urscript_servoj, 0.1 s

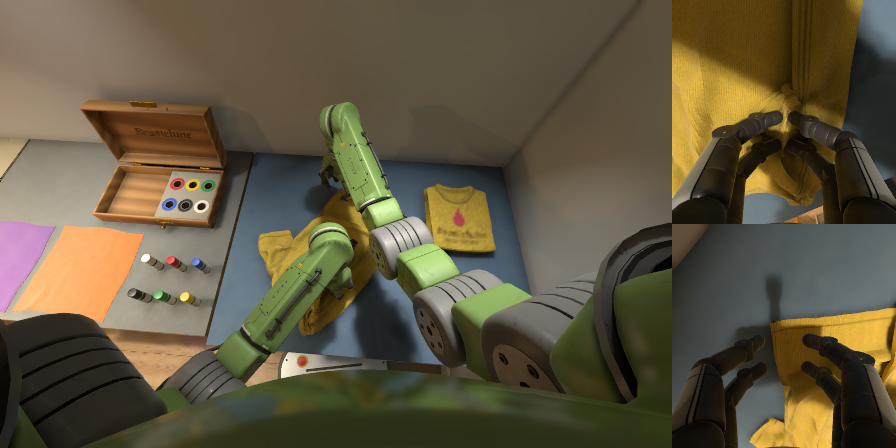R joints -15 22 24 55 135 126 -73, 578 -66 61, 0 -1 -100, -73 -68 1, 42, tips 19 -29 147, 18 29 147, -18 28 147, -18 -28 147. L joints -44 -37 62 73 41 -121 128, 304 -15 20, 0 0 -100, -73 -68 0, 4, tips 19 11 144, 18 -9 145, -18 -9 144, -18 10 144. Torso joints 733. Base. Head -6 63. Camera 96 -6 779, 45 -5 -89, -10 -100 0
servoj([-0.2623, 0.3829, 0.4109, 0.9672, 2.3571, 2.1991, -1.2656]) # right
rq_move(171) # right
set_thumb([0.019, -0.029, 0.147]) # right
set_index([0.018, 0.029, 0.147]) # right
set_middle([-0.018, 0.028, 0.147]) # right
set_ring([-0.018, -0.028, 0.147]) # right
servoj([-0.7664, -0.6514, 1.0794, 1.2750, 0.7165, -2.1048, 2.2328]) # left
rq_move(246) # left
set_thumb([0.019, 0.011, 0.144]) # left
set_index([0.018, -0.009, 0.145]) # left
set_middle([-0.018, -0.009, 0.144]) # left
set_ring([-0.018, 0.010, 0.144]) # left
set_torso([0.733])
set_base([0.000, 0.000, 0.0000])
set_head([-0.0995, 1.0990])

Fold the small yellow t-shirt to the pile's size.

set_thumb([0.019, -0.028, 0.147]) # right
set_middle([-0.018, 0.029, 0.147]) # right
servoj([-0.7662, -0.6492, 1.0746, 1.2735, 0.7127, -2.0985, 2.2290]) # left
rq_move(238) # left
set_thumb([0.019, 0.012, 0.145]) # left
set_index([0.018, -0.012, 0.146]) # left
set_middle([-0.018, -0.012, 0.146]) # left
set_ring([-0.018, 0.013, 0.146]) # left
